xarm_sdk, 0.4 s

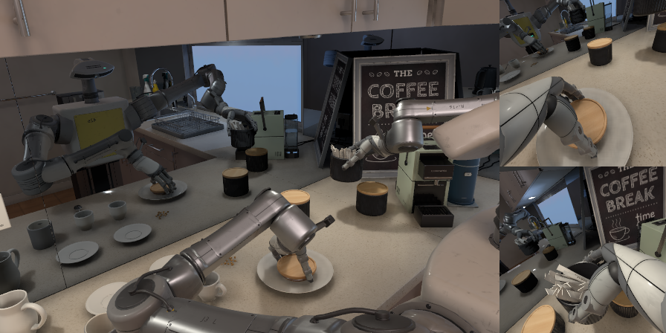R 629 -427 210, 69 36 -63, 47 -88 0, 92, tips 10 -4 134, 26 105 136, 8 104 136, -10 101 132. L 523 -83 33, -6 -34 -94, -98 21 -2, 95, tips 9 6 134, 25 -104 136, 7 -107 135, -11 -103 132. Camera -47 521 615, 73 -59 -35, -64 -77 -5
right.set_servo_cartesian([629.1, -427.0, 209.6, 179.8, -50.9, 28.1])
right.set_gripper_position(754)
right.move_thumb(9.7, -3.7, 133.7)
right.move_index(26.4, 105.1, 135.8)
right.move_middle(7.6, 103.9, 136.1)
right.move_ring(-10.3, 101.4, 132.0)
left.set_servo_cartesian([522.8, -82.9, 32.6, -179.0, -20.1, -102.3])
left.set_gripper_position(777)
left.move_thumb(9.4, 5.7, 134.2)
left.move_index(25.2, -103.9, 136.1)
left.move_middle(6.7, -106.8, 135.3)
left.move_ring(-11.2, -103.4, 131.5)

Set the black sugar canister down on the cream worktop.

right.set_servo_cartesian([628.8, -427.1, 210.5, 179.6, -51.0, 28.2])
right.set_gripper_position(631)
right.move_thumb(-1.3, 33.1, 132.7)
right.move_index(24.4, 91.1, 137.8)
right.move_middle(7.0, 92.3, 135.8)
right.move_ring(-9.4, 96.4, 132.0)
left.set_servo_cartesian([522.6, -82.3, 28.0, -179.0, -20.1, -102.0])
left.set_gripper_position(656)
left.move_thumb(7.9, -18.4, 136.2)
left.move_index(23.9, -90.8, 137.2)
left.move_middle(6.7, -97.8, 135.3)
left.move_ring(-10.9, -100.3, 131.7)
